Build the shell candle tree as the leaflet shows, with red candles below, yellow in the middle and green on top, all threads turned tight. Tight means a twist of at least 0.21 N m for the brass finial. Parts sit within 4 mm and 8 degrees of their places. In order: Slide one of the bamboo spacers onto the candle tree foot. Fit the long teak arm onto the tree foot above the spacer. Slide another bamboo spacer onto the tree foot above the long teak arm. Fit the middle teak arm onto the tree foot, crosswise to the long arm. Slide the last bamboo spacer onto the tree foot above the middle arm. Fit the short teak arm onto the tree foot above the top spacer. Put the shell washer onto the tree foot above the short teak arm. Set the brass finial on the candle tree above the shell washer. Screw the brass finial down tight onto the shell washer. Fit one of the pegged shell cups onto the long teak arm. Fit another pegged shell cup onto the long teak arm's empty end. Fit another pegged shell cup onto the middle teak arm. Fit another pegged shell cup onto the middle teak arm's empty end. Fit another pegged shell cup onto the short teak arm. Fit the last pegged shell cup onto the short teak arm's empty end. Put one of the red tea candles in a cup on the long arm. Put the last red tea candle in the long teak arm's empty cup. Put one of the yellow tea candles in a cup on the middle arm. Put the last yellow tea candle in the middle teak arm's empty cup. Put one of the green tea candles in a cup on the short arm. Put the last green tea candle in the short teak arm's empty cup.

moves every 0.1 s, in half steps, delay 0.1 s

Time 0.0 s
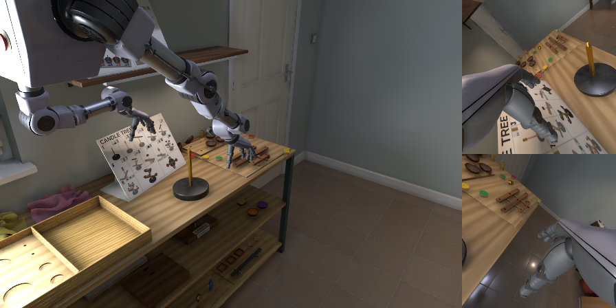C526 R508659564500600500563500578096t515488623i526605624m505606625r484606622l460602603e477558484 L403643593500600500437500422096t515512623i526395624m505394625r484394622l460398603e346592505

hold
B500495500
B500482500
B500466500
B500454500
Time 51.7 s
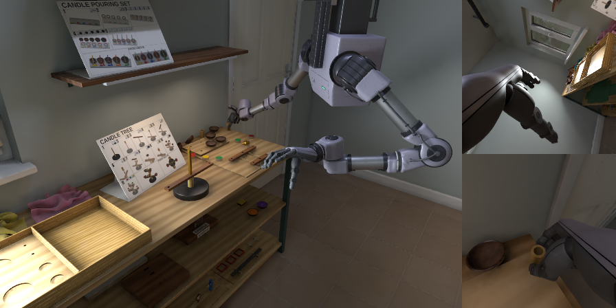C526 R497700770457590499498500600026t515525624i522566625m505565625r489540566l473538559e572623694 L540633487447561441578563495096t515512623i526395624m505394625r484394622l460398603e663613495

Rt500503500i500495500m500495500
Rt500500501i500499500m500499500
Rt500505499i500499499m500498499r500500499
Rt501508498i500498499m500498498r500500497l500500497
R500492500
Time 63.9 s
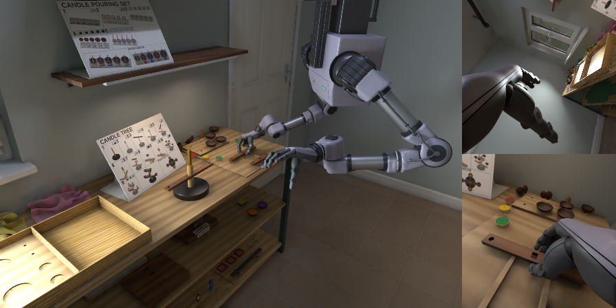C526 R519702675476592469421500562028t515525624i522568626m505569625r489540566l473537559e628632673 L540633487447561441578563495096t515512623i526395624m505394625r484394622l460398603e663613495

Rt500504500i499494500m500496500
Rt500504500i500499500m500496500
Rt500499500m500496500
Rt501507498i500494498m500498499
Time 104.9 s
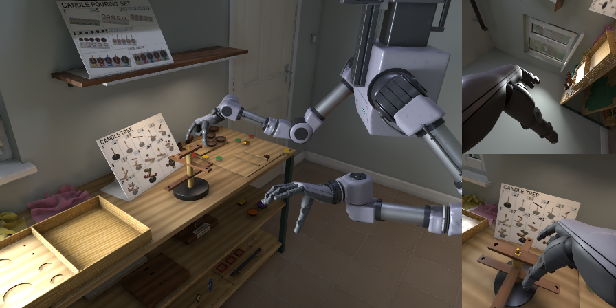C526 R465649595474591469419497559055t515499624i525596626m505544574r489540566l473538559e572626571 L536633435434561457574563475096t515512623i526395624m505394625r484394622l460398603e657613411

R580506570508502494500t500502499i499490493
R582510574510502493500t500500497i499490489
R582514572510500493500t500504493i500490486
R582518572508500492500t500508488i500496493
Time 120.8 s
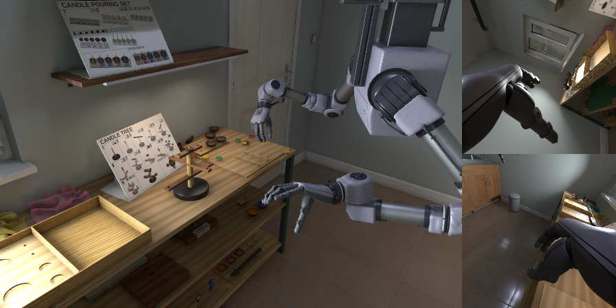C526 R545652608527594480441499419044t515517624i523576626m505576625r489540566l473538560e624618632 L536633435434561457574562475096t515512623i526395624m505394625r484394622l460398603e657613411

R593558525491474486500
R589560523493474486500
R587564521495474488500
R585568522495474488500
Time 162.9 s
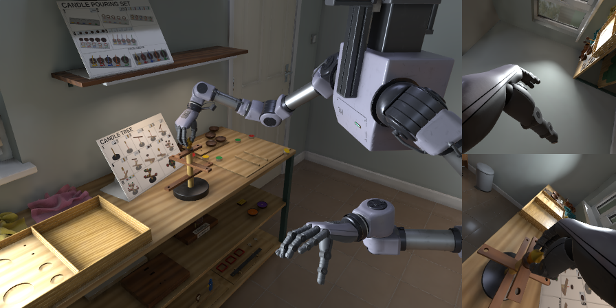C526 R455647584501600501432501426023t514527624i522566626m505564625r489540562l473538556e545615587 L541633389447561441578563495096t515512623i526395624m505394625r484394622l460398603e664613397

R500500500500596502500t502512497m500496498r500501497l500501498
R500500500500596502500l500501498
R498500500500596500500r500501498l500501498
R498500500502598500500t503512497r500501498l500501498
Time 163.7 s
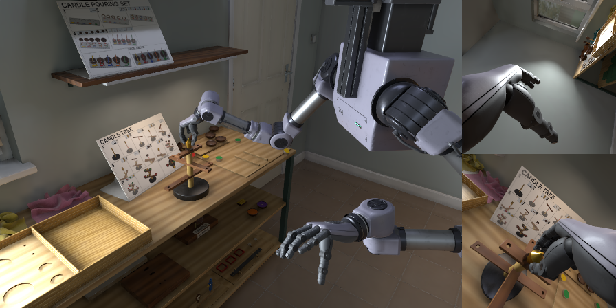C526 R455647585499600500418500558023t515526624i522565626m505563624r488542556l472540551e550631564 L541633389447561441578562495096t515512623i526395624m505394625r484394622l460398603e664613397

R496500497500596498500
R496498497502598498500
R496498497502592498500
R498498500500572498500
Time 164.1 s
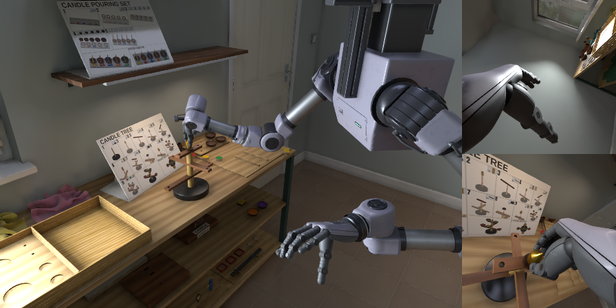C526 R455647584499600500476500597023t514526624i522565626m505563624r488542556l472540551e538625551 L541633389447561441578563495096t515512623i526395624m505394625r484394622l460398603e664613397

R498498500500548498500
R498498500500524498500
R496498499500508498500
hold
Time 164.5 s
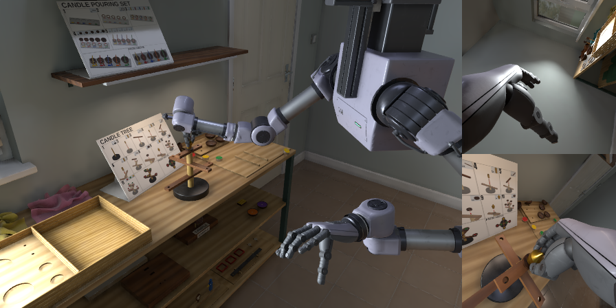C526 R455647584500600501515499599023t514526624i522565626m505564625r488542556l472540551e530618547 L541633389447561441578563495096t515512623i526395624m505394625r484394622l460398603e664613397

hold
Rt504509498i499495499m500497499r500501500
R496498499498498500500t501503500i500498500m500499500r500501500
Rt500499500i500501500m500501500r500499500
R498498500498496500500r500499500
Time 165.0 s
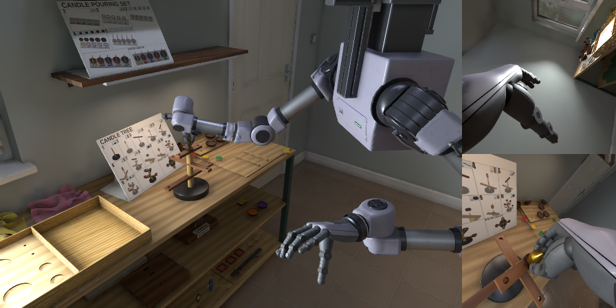C526 R455647584500600501515499599024t514525624i522566626m505564625r488543556l472540551e530618547 L541633389447561441578562495096t515512623i526395624m505394625r484394622l460398603e664613397

R498500500500492498500t500499500i500501500m500501500
R500502500500490498500i500501500
R500502498498480500500t500497500i500503500m500503500
R500500500498464500500t501494500i501508500m500508500r500499503l500499502
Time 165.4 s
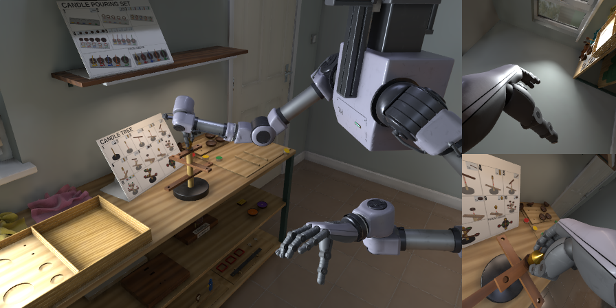C526 R455647584500600501509499600027t514524625i522567626m505566625r488542556l472540551e531618547 L541633389447561441578563495096t515512623i526395624m505394625r484394622l460398603e664613397

R500500500500438500500m500510500r500499505l500499504
R500500500500416500500t501498500m500506500r500498506l500499505
R502502500500406498500r500499506l500499505
R502500500500404500500i500500499r500500505l500499504
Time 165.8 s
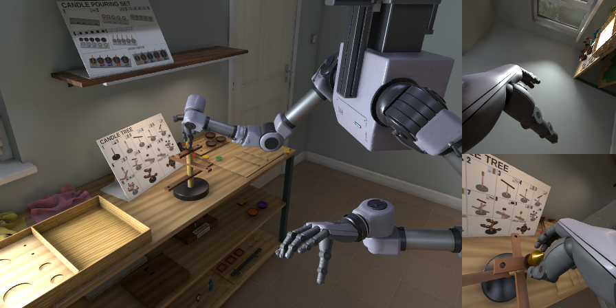C526 R455647584500600500460500592041t515519625i523574626m505575625r489540562l473538556e539626551 L541633389447561441578562495096t515512623i526395624m505394625r484394622l460398603e664613397

R500500500498402500500r500500503
R500500500498404500500r500500502
R500500500498404500500l500500501
R500500500498402500500
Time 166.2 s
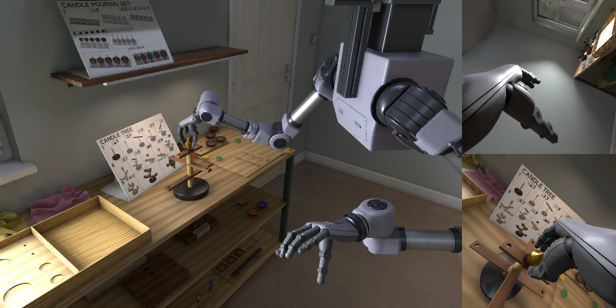C526 R455647584501600501409500542040t515519624i523574625m505575625r489540566l473538559e550631565 L541633389447561441578563495096t515512623i526395624m505394625r484394622l460398603e664613397

R500500500498404502500
R500498500496402501500
R500500502496404499500
R500498502496404499500
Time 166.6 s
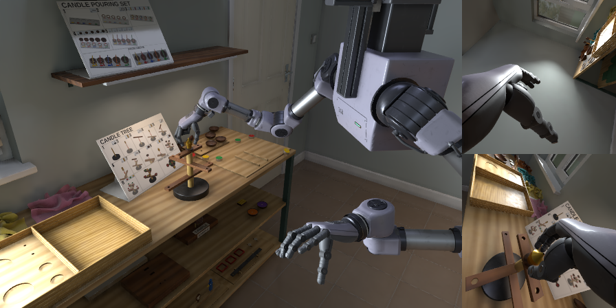C526 R455647584500600502404501472040t515519624i523574625m505575625r489540566l473538560e554625583 L541633389447561441578562495096t515512623i526395624m505394625r484394622l460398603e664613397

R500498502498404500500
R500498502498408500500
R500498500498428500500
R500498498498450498500
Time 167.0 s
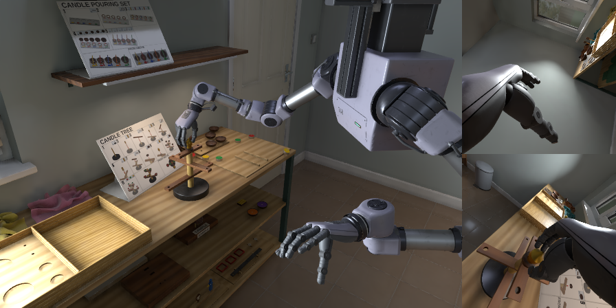C526 R455647584500600501444501417040t515519624i523574625m505575625r489540566l473538560e544615587 L541633389447561441578563495096t515512623i526395624m505394625r484394622l460398603e664613397

R500500498498476498500
hold
hold
Rt500502500i500499500m500499500
R500500500t500506500i500496500m500495500
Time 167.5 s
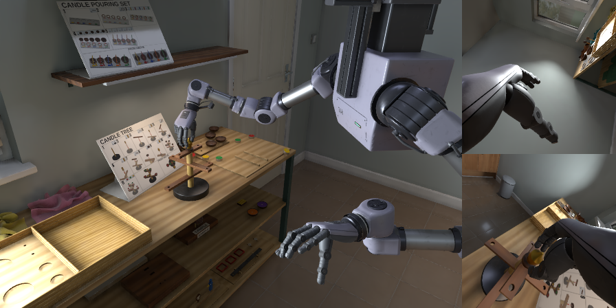C526 R455647584500600500458500409040t515519624i523574625m505575625r489540566l473538560e538610584 L541633389447561441578563495096t515512623i526395624m505394625r484394622l460398603e664613397

Rt500509500i499492500m500492500
Rt500510500i499490500m500489500
R500500500500502500500t500505500i500496500m500495500
R500500500500504500500t500498500i500501500m500495500
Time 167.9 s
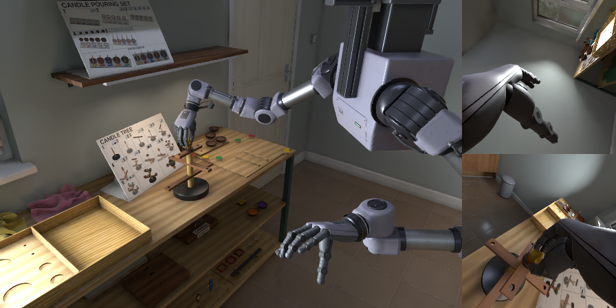C526 R455647584500600500457501410026t515526625i522567625m505567625r489540566l473538560e538610584 L541633389447561441578563495096t515512623i526395624m505394625r484394622l460398603e664613397

R500500500500506500500t501505498i500498499m500500499
R500500500500510500500t501510498i500496499m500498499r500500498l500500498
R500502500500520500500t501513497i500495499m500497498r500500497
R500500500500534500500t501509498m500497499l500500497
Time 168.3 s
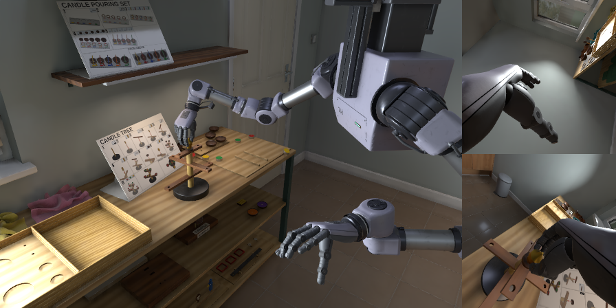C526 R455647584500600500453501412024t514527624i522567625m505565625r489540566l473538559e539611585 L541633389447561441578563495096t515512623i526395624m505394625r484394622l460398603e664613397

R500500500500562500500t502509498r500500497
R500500500500584500500r500500497l500500498
R500502498500594502500l500500498
R500502498502596502500t502510498i500494499m500497499r500500497l500500498
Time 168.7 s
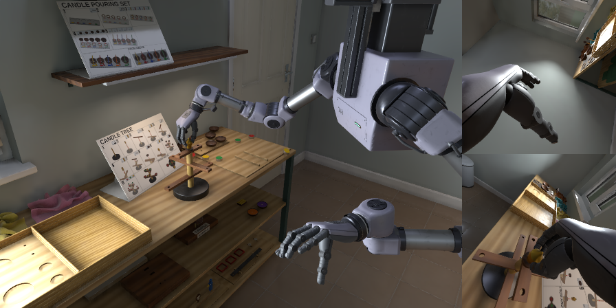C526 R455647585501600501421501439023t514528624i522567625m505565625r489540562l473538556e549618587 L541633389447561441578562495096t515512623i526395624m505394625r484394622l460398603e664613397

R501500496502596502500t503512497m500497499l500500498
R498500498500596500500r500501497l500501498
R498500498500598500500l500501498
R496500497502596500500r500501498l500501498
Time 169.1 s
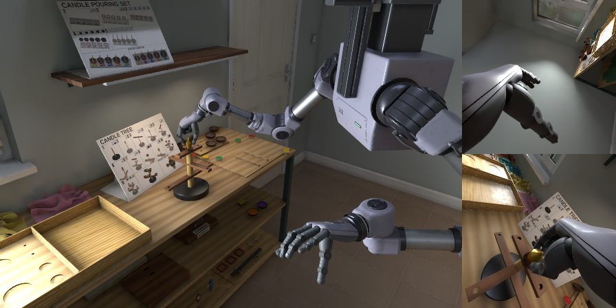C526 R455647585501600500400501507023t514528624i522567625m505564625r489540559l473538554e555628578 L541633389447561441578562495096t515512623i526395624m505394625r484394622l460398603e664613397

R496500497502596500500
R496500497502598500500
R496500497502596498500r500501499l500501499
R496500497502598498500
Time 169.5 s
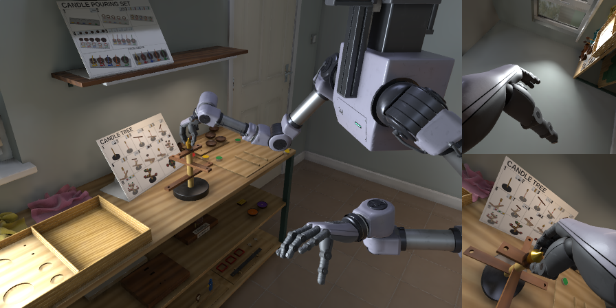C526 R455647585500600499429500571023t514527624i522566625m505564625r488541557l473539552e548630560 L541633389447561441578562495096t515512623i526395624m505394625r484394622l460398603e664613397

R496500499502598498500
R496500499502594498500
R496498499502572498500
R496498499500548498500
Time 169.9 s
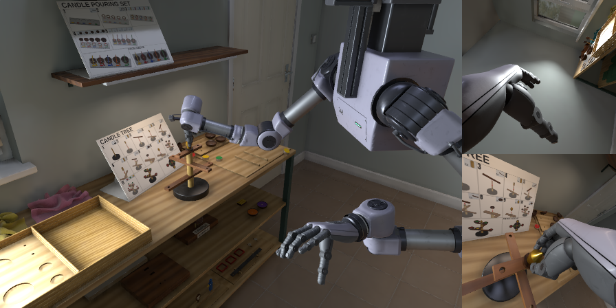C526 R455647584500600500493500600023t513527624i522566625m505564625r488542556l472540551e535622549 L541633388447561441578563495096t515512623i526395624m505394625r484394622l460398603e664613397

R496498501500524498500t506513497r500501500l500501500
R496498501500508498500
hold
hold
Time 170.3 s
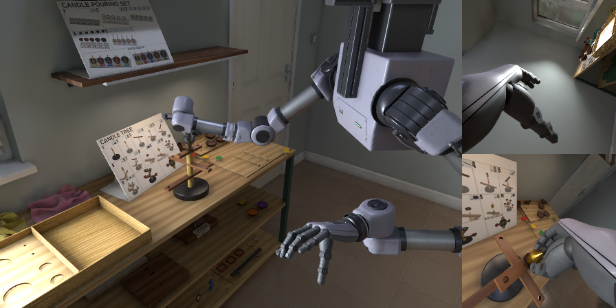C526 R455647584500600501516499599023t513527624i522566625m505564625r488543556l472540551e530618547 L541633388447561441578562495096t515512623i526395624m505394625r484394622l460398603e664613397

Rt504509498i500496499m500498499
R496498501500498500500t501503500i500499500m500499500
Rt500499500i500501500m500501500
R496500501500496500500
R498500502500492500500i500501500m500501500
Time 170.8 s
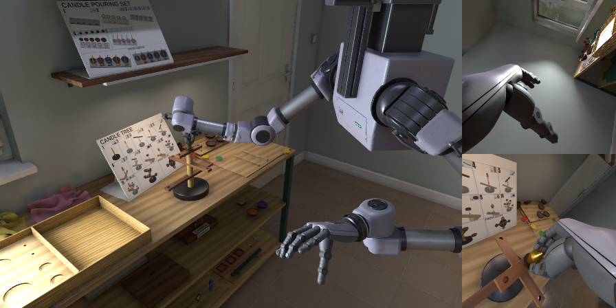C526 R455647584500600501515499599025t513526625i522567626m505565625r488543556l472541551e530618547 L541633389447561441578562495096t515512623i526395624m505394625r484394622l460398603e664613397

R500500500500488498500t501500500i500502500m500501500
R500500500500480498500t500498500i500503500m500503500
R500500500498466500500t501494500i501506500m500507500r500499503l500499502
R502500500498440500500m500507500r500499505l501498505
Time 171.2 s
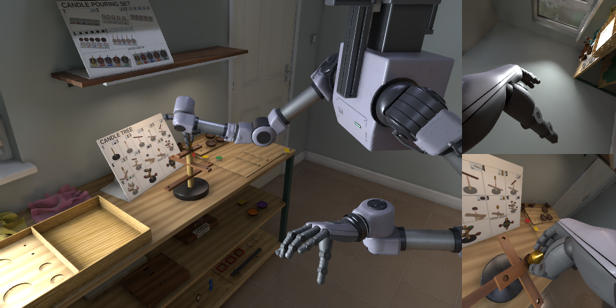C526 R454647584500600501506499600029t514524625i522569625m505567625r488543556l472541551e532619548 L541633389447561441578563495096t515512623i526395624m505394625r484394622l460398603e664613397

R502502500500416500500r500499505l501498506
R500502500500404500500r500499505l500498505
R500500500500402500500i500501500r500499505l500499504
R500498500498402500500r500498504
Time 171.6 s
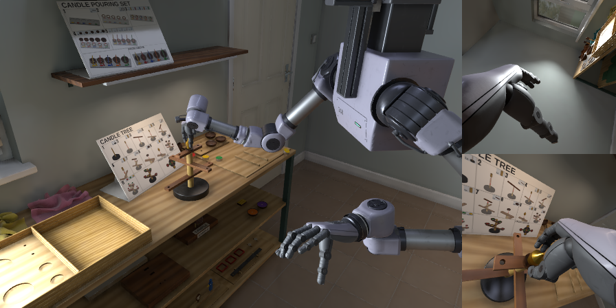C526 R455647584501600501452500588040t515519625i523574625m505574625r488542561l473538557e542628554 L541633389447561441578562495096t515512623i526395624m505394625r484394622l460398603e664613397

R502500500498402500500
R500500500498402500500t500501500
R500500500498402500500r500500501
R500498500498402502500
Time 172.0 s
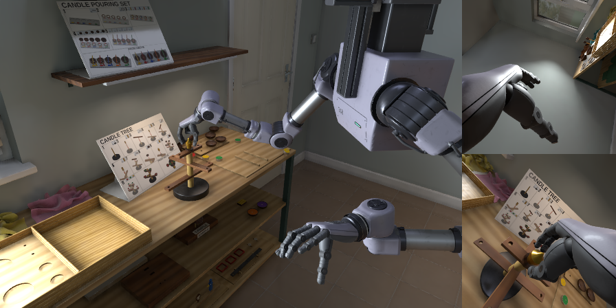C526 R455647584501600501406501534040t515519625i523575625m505574625r489540565l473538559e552630570 L541633389447561441578562495096t515512623i526395624m505394625r484394622l460398603e664613397

R500498500496402501500
R500500502496404499500
R500498502498404500500
R500498502498402500500
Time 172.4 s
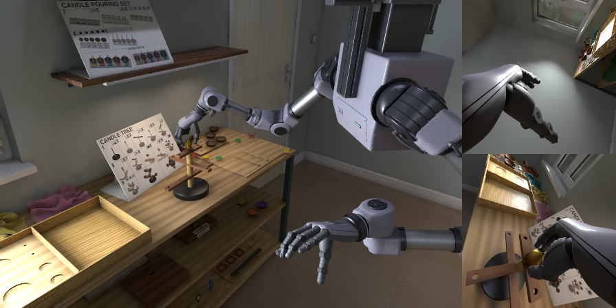C526 R455647584501600502407501463040t515520625i523575625m505574625r489540566l473538559e553622585 L541633389447561441578562495096t515512623i526395624m505394625r484394622l460398603e664613397

R500500500496408499500
R498498500496428499500
R498498500498452498500
R500500500500476498500
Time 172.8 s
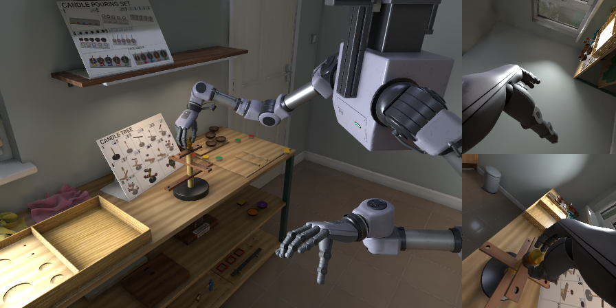C526 R455647584500600501448500415040t515520625i523575625m505574625r489540566l473538559e541613586 L541633389447561441578563495096t515512623i526395624m505394625r484394622l460398603e664613397

R500500498500492500500
hold
hold
R500500502t500502500i500498500m500498500
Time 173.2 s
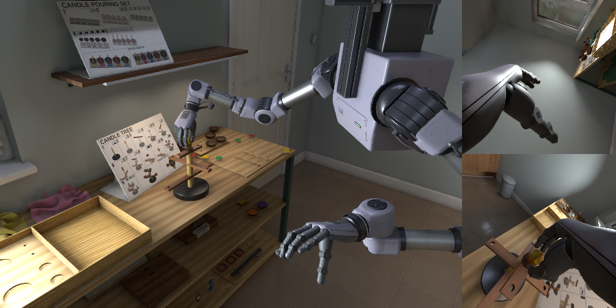C526 R455647584500600501458500409040t515520625i523575625m505574625r489540566l473538559e538610584 L541633389447561441578563495096t515512623i526395624m505394625r484394622l460398603e664613397

Rt500506500i499494500m500495500
Rt500509500i499491500m500492500
R500500500500502500500i499490500m500490500
Rt500505500i499494500m500495500
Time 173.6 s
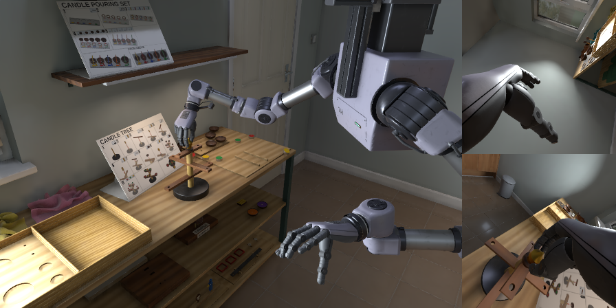C526 R455647584500600501458500409027t515526625i522568626m505568625r489540566l473538559e538610584 L541633389447561441578563495096t515512623i526395624m505394625r484394622l460398603e664613397

R500500500500504500500t500500499i500500499m500495500
R500500500500506500500t501506498i500497498m500500499r500500499
R500500500500510500500t501511497i500494498m500498498r500500497l500500498
R500500500500520500500
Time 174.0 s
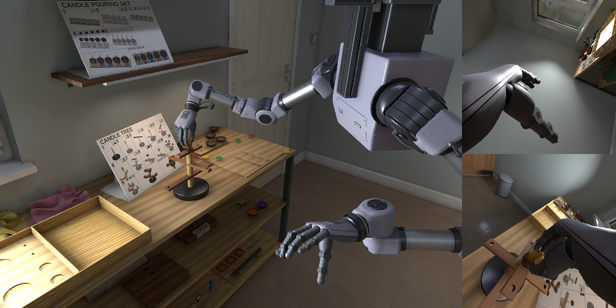C526 R455647584500600501454500411025t514526624i522567625m505565625r489540566l473538559e539611585 L541633389447561441578563495096t515512623i526395624m505394625r484394622l460398603e664613397

R500500500500534500500t501509498r500500497l500500497
R500500500500562500500t502509498r500500497
R500500500500586500500l500500498
R500500498500596500500t502510498m500498500r500500497l500500498
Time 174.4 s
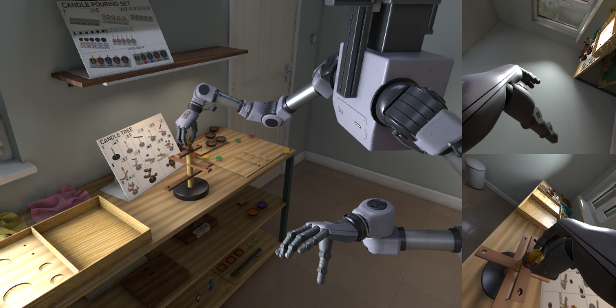C526 R455647584501600501426501433024t514527624i522566625m505565624r489540562l473538556e545616587 L541633389447561441578562495096t515512623i526395624m505394625r484394622l460398603e664613397

R500500498500596502500t502511498i499493499m500497500r500500497l500500498
R500500498500598502500t503512497m500496499l500500498
R498500498502596500500r500501497l500501498
R498500498502596500500l500501498
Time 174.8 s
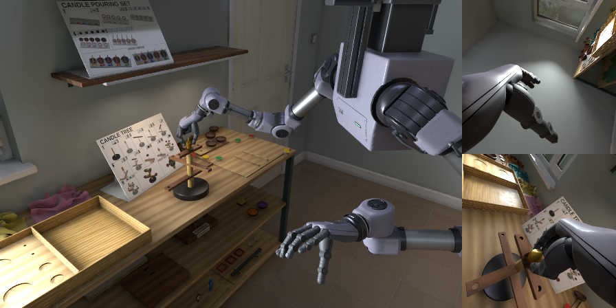C526 R455647584500600500400500498023t514527624i522566626m505564625r489540559l473538554e555626582 L541633389447561441578562495096t515512623i526395624m505394625r484394622l460398603e664613397

R498500498502596500500m500497499l500501498
R498500500500598500500t503513497r500501499
R496500497500596498500
R496500497502600498500r500502499l500501499
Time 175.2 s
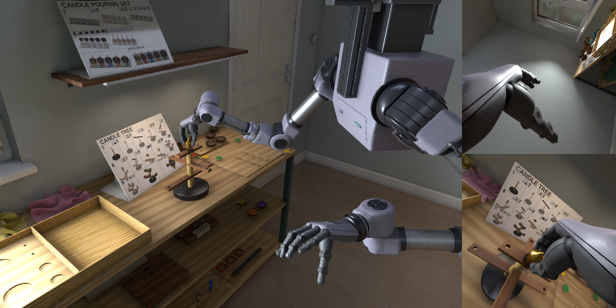C526 R455647584499600499423500564023t514527624i522566626m505564625r488542556l473539552e550631564 L541633389447561441578562495096t515512623i526395624m505394625r484394622l460398603e664613397

R496500497502598498500
R498500500502598498500
R498500500500592498500
R496500499500572498500
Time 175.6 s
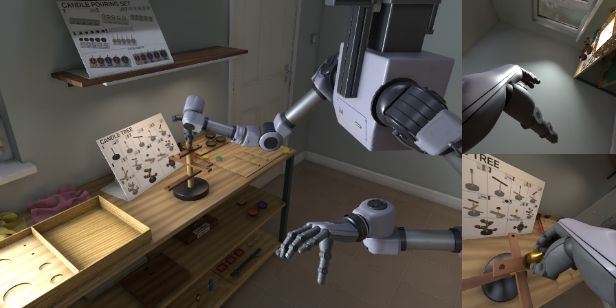C526 R455647584499600500485500599023t513527624i522565626m505564625r488543556l472540551e538625551 L541633389447561441578563495096t515512623i526395624m505394625r484394622l460398603e664613397

R496500499500548498500
R498498500500526498500
hold
R498500500500500498500t505513497l500501500
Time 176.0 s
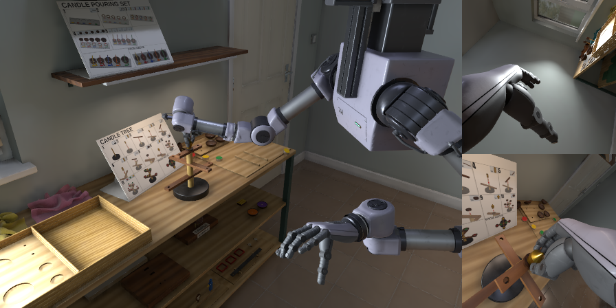C526 R455647584499600501516499599023t513527624i522565626m505564625r488543556l472540551e530618547 L541633389447561441578563495096t515512623i526395624m505394625r484394622l460398603e664613397

hold
Rt504510498i500495499m500497499
Rt501503500i500498500m500499500l500499500
Rt499500500i500501500m500501500
R498500500498498498500t499499500
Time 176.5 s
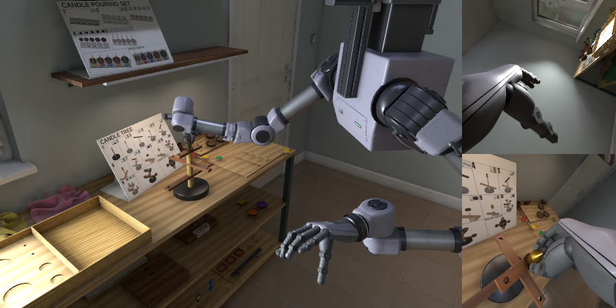C526 R455647584500600501516499599024t514526625i522566626m505565625r488543556l472540551e530618547 L541633389447561441578562495096t515512623i526395624m505394625r484394622l460398603e664613397

R498500500498496498500i500501500m500501500
R500500500498492500500t500499500i500501500m500501500
R500500500500488500500t500497500i500503500m500503500
R500502500500480500500t501494500i501507500m500507500r500499503l500499502
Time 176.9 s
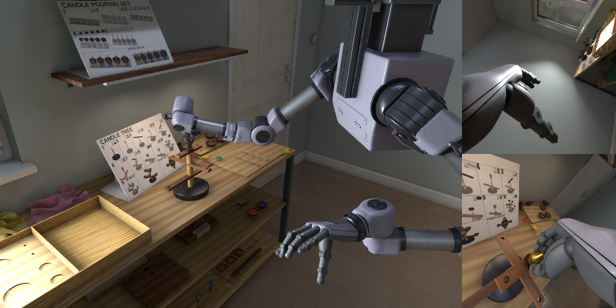C526 R455647584500600500511500599028t513524625i522567626m505567625r488543556l472539551e530618547 L541633389447561441578563495096t515512623i526395624m505394625r484394622l460398603e664613397

R500500498500466500500t501494500i501507500m500507500r500497506l500499504
R502500500500438500500t501497500r500497506l500499505
R502502500500414498500t501499500i500502499r500498506l500499505
R502502500500406498500r500500505l500499505
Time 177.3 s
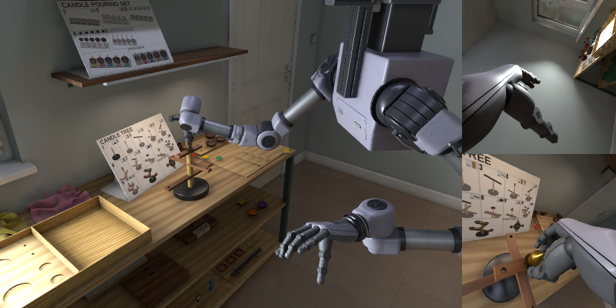C526 R455647584500600501477500597040t514519625i523574626m505574625r489540561l473538555e536624549 L541633389447561441578562495096t515512623i526395624m505394625r484394622l460398603e664613397

R500500500498404500500
R500498500498402502500r500500502
R500498502498402502500
R500500500498404500500
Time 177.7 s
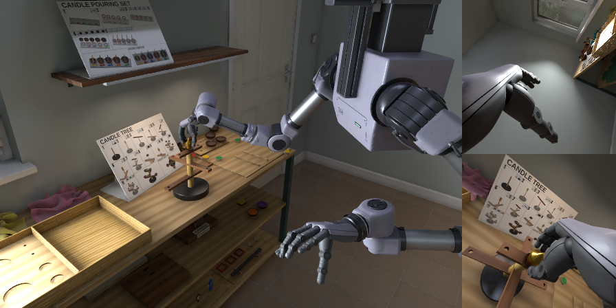C526 R455647584501600501419500558041t515519625i523575625m505574625r489540566l473537559e548631561 L541633389447561441578562495096t515512623i526395624m505394625r484394622l460398603e664613397

R500500500498402500500
R500500500498402500500
R500498502498402500500
R500498502496404499500
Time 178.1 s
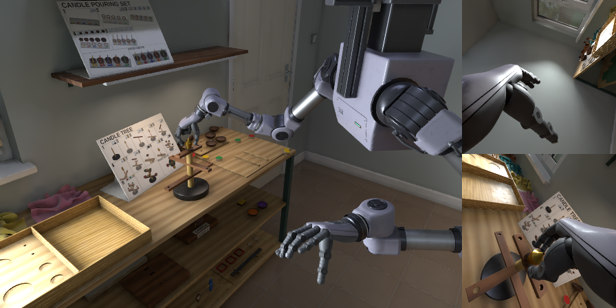C526 R455648584501600502401501489041t515519625i523575625m505574625r489540566l473537559e554627579 L541633389447561441578562495096t515512623i526395624m505394625r484394622l460398603e664613397

R500498500496404499500
R500498500496404499500
R498500500496406499500
R498498502498426500500
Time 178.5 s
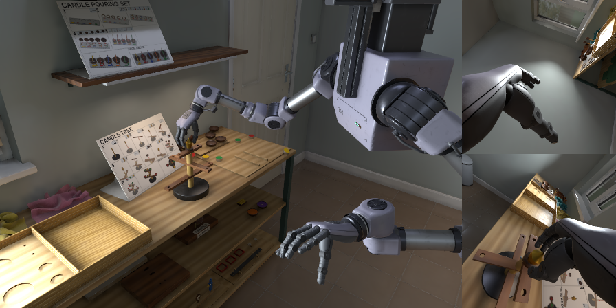C526 R455648584501600502432502427041t515519625i523575625m505574625r489540566l473537559e548617587 L541633389447561441578563495096t515512623i526395624m505394625r484394622l460398603e664613397

R500498500498452500500
R502500498498476500500
hold
hold
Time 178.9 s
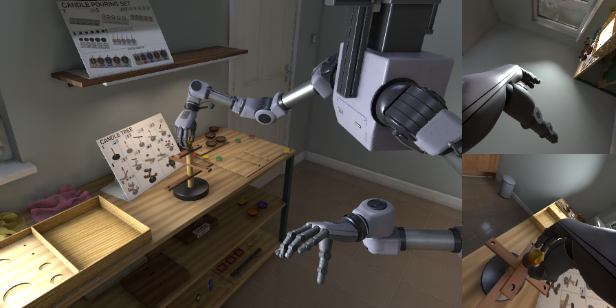C526 R455647584500600500458500409041t515519625i523575625m505574625r489540566l473537559e538611584 L541633389447561441578563495096t515512623i526395624m505394625r484394622l460398603e664613397

Rt500503500i500499500m500498500
Rt500506500i500496500m500495500
R500500500500502500500t500509500i499492500m500492500
Rt500511500i499490500m500490500
R500500500500502500500t500505500i499493500m500495500
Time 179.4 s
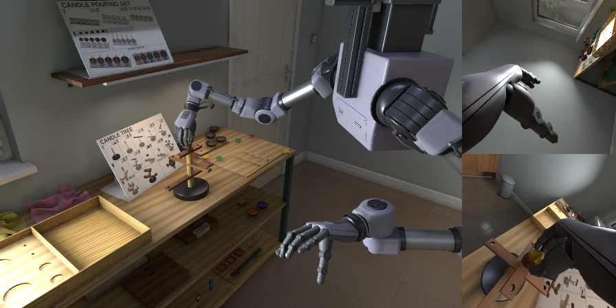C526 R455647584500600500457500410028t515525625i522569625m505568625r489540566l473537559e538611584 L541633389447561441578563495096t515512623i526395624m505394625r484394622l460398603e664613397

R500500500500502500500t500499499i500499500m500496500
R500502500500506500500t501506498i500499499m500499499
R500502500500510500500t501511497i500497499m500497498r500500498l500500498
R500500500500520500500t502515497i500496499m500496498r500500497
